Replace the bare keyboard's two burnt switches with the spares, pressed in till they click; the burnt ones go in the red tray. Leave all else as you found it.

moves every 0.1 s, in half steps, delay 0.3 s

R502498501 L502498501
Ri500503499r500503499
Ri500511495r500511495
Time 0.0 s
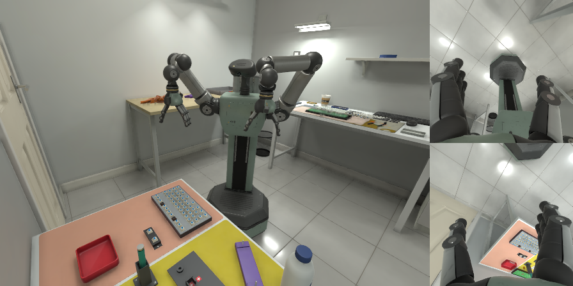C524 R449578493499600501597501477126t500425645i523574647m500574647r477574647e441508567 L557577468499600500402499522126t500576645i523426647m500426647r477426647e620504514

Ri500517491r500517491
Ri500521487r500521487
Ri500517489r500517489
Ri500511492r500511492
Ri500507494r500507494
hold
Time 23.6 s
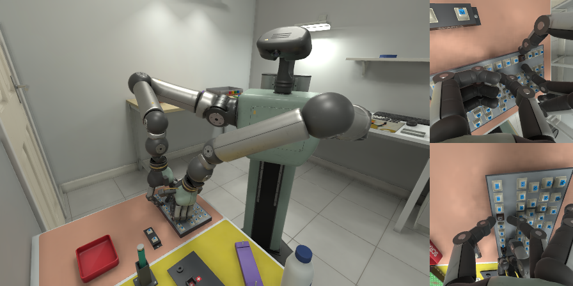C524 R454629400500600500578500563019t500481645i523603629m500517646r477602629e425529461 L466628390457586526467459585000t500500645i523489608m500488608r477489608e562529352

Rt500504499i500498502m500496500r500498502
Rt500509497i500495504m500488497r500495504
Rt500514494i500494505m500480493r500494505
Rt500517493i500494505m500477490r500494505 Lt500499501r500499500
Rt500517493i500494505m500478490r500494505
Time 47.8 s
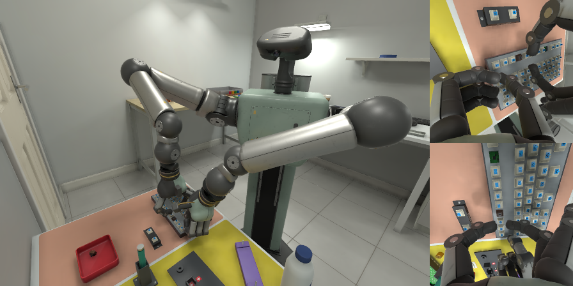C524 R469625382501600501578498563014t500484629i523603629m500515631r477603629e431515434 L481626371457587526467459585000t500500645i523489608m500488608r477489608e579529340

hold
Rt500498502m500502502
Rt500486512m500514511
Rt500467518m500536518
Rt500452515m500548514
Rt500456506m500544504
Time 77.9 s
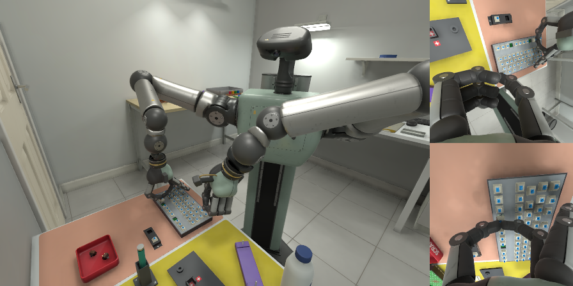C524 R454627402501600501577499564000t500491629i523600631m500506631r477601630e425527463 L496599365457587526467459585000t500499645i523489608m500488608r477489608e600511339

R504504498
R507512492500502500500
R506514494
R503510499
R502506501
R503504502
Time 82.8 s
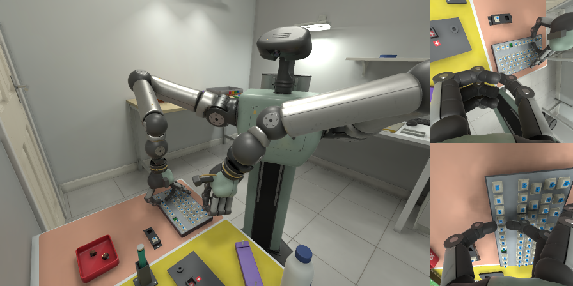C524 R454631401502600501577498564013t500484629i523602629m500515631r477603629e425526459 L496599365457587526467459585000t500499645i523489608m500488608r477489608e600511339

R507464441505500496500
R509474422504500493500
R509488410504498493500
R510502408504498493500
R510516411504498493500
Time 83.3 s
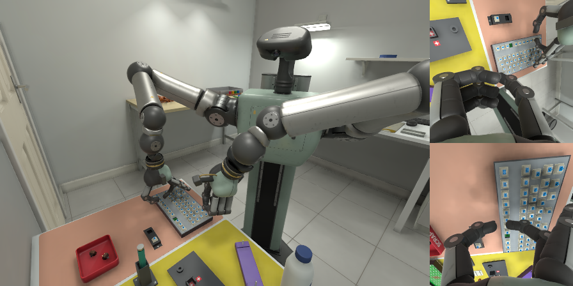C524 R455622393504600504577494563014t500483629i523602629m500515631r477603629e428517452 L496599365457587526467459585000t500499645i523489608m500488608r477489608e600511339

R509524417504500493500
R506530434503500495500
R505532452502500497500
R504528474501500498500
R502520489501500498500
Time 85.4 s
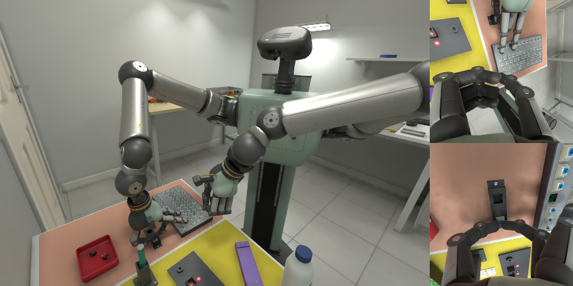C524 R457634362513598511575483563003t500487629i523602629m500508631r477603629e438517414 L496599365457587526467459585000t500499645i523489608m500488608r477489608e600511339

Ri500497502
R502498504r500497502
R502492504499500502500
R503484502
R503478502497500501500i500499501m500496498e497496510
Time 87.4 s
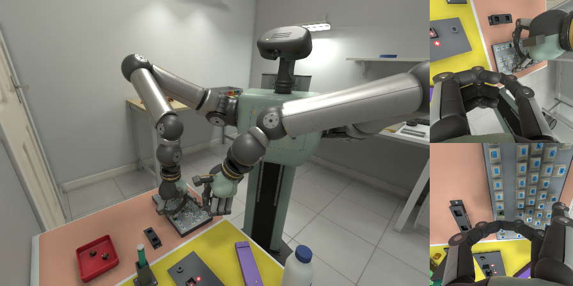C524 R469627382501600501577498563000t500490629i523590639m500506630r477589640e433512432 L496599365457587526467459585000t500499645i523489608m500488608r477489608e600511339

Ri500509493r500513491
hold
Ri500505496r500509492
Ri500505496
Rm500483488
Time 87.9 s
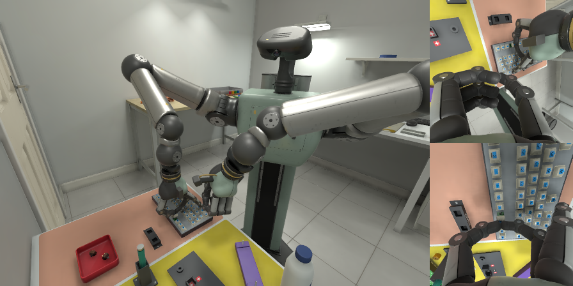C524 R469627382502600501577498563000t500490629i523596635m500506630r477595636e433512432 L496599365457587526467459585000t500499645i523489608m500488608r477489608e600511339

Ri500505496
hold
hold
hold
R502506501
R499512502
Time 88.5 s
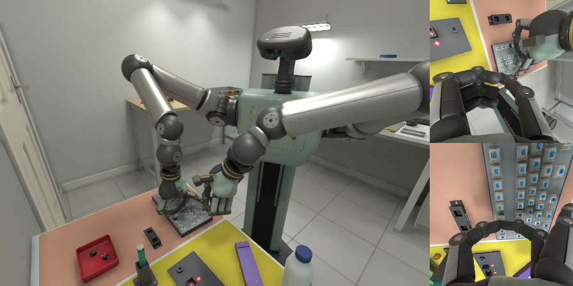C524 R469627382502600501577498563000t500490629i523601630m500506631r477604628e433512432 L496599365457587526467459585000t500499645i523489608m500488608r477489608e600511339

R499512502
R502508501
R504506500
R503504499
R502502501
hold
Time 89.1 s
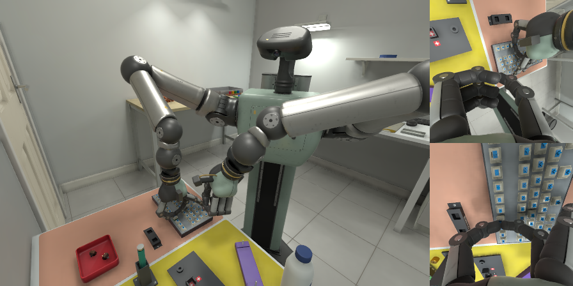C524 R469630382502600501577498563000t500490629i523601630m500506631r477604628e433514431 L496599365457587526467459585000t500499645i523489608m500488608r477489608e600511339

R502500504
R503500502
R505500503
hold
R503500502
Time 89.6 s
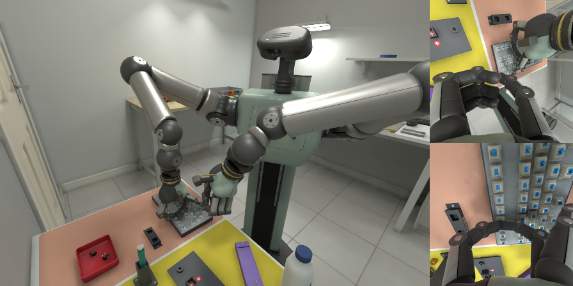C524 R469631382502600501577498563000t500490629i523601630m500506631r477604628e433514430 L496599365457587526467459585000t500499645i523489608m500488608r477489608e600511339

hold
hold
hold
R502508501
R500516500
R500520500
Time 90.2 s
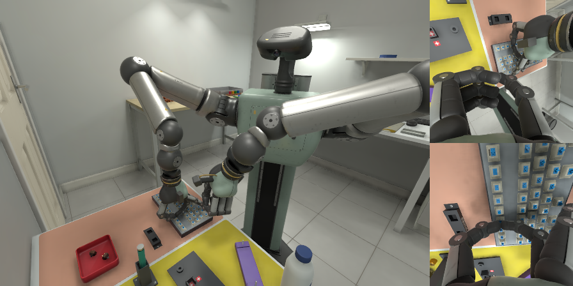C524 R469631383502600501577498563000t500490629i523601630m500506631r477604628e433514430 L496599365457587526467459585000t500499645i523489608m500488608r477489608e600511339

R502524501i500504496
R502526501i500505495
R501528503
R499526502i500505495
hold
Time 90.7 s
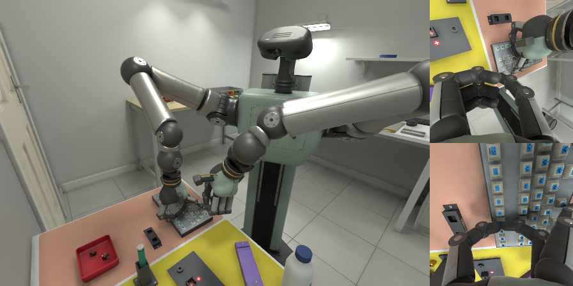C524 R469632382501600501577499563000t500490627i523602629m500507628r477604628e433515429 L497599366457587526467459585000t500499645i523489608m500488608r477489608e600511339

R501516503i500501499
R501506503
R501498503
R501492503i500498502
R500492500i500498502e498502503
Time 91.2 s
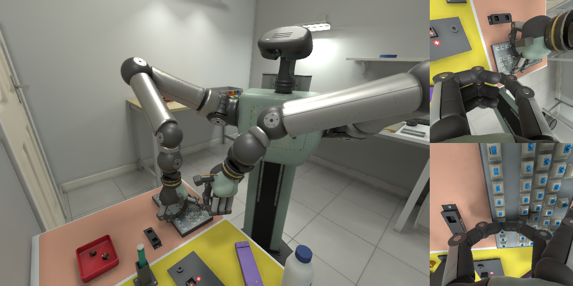C524 R469633382501600501577498563000t500491626i523607624m500508628r477604628e433515428 L497599365457587526467459585000t500499645i523489608m500488608r477489608e600512339

R500492500i500498502m500482488
R500492500
Rt500511492i500499501
hold
hold
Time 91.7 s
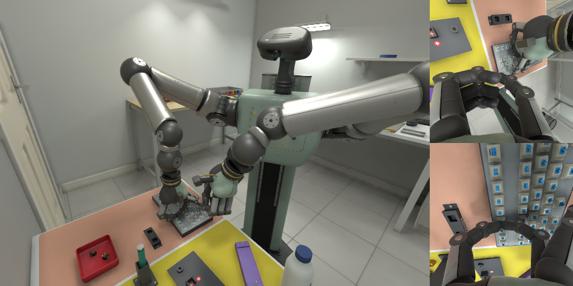C524 R469631383502600501577498563000t500491629i523605627m500507631r477604628e433515430 L496599365457587526467459585000t500499645i523489608m500488608r477489608e600511339

Rt500506496m500490494
Rt500499500m500499500
Rm500501500
hold
Rt500497500m500503499
Rt500494500i500499501m500506499r500499501
Rt500491500m500508500
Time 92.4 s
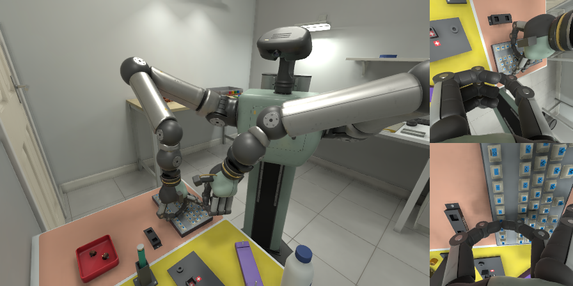C524 R469631382502600501577498563000t500491629i523604628m500507632r477604628e433515430 L496599365457587526467459585000t500499645i523489608m500488608r477489608e600511339

Rt500489500m500510500
Rm500508500
hold
hold
Rt500499500
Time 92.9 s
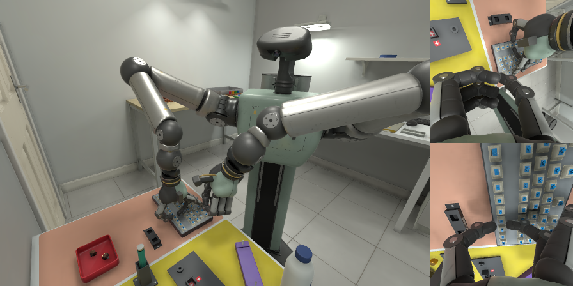C524 R469631382502600501577498563017t500481629i523603629m500516631r477603629e433515430 L496599365457587526467459585000t500499645i523489608m500488608r477489608e600511339

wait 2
R502492501
R501482503
R498466508
R494452515
R482444527
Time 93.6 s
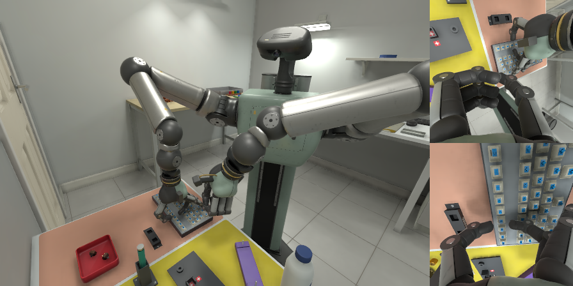C524 R469630382502600501577498563025t500478629i523603629m500520631r477603629e433514430 L496599365457587526467459585000t500499645i523489608m500488608r477489608e600511339

R468440542
R458446556
R452456562
R453468560
R461478551e493532570
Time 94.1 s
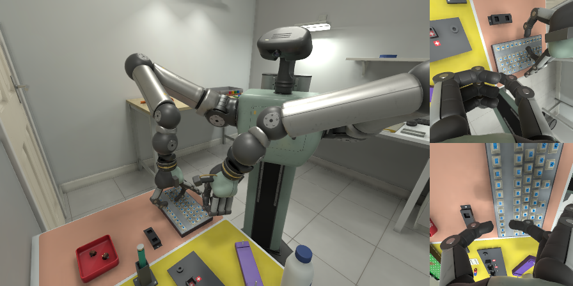C524 R465618388502600501577498564025t500478629i523603629m500520631r477603629e431512445 L496599365457587526467459585000t500499645i523489608m500488608r477489608e600511339

R470486540e501514549
R479490527e503504530
R490494517e505494515
R498496508e509482501
R501494503e508480498
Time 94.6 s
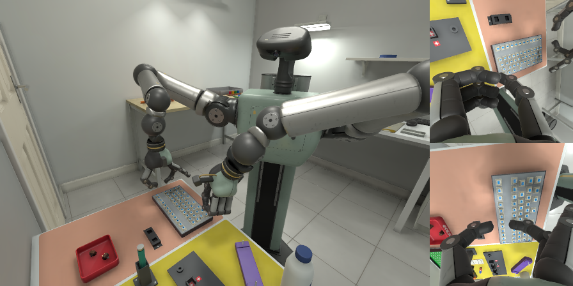C524 R453611402502600500577498564025t500478629i523603629m500520631r477603629e429521468 L496599365457587526467459585000t500499645i523489608m500488608r477489608e600511339

Re504490498
hold
hold
hold
hold
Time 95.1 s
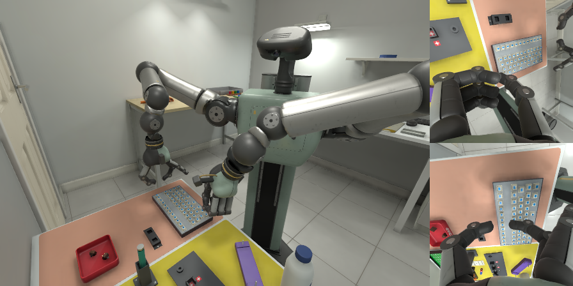C524 R452610404501600501577498564025t500478629i523603629m500520631r477603629e430518471 L496599365457587526467459585000t500499645i523489608m500488608r477489608e600511339

hold
hold
hold
hold
hold
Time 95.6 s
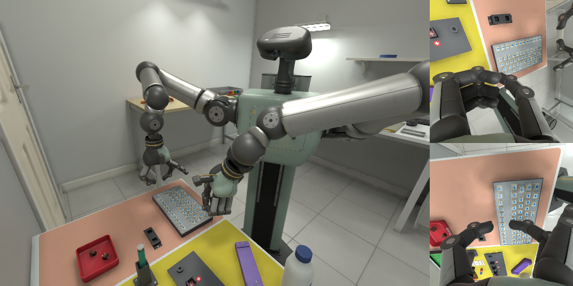C524 R452610404501600501577498564025t500478629i523603629m500520631r477603629e430518471 L496599365457587526467459585000t500499645i523489608m500488608r477489608e600511339

hold
hold
hold
hold
hold
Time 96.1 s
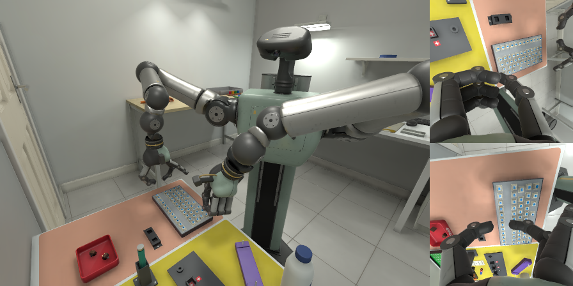C524 R452610404501600501577498564025t500478629i523603629m500520631r477603629e430518471 L496599365457587526467459585000t500499645i523489608m500488608r477489608e600511339

done
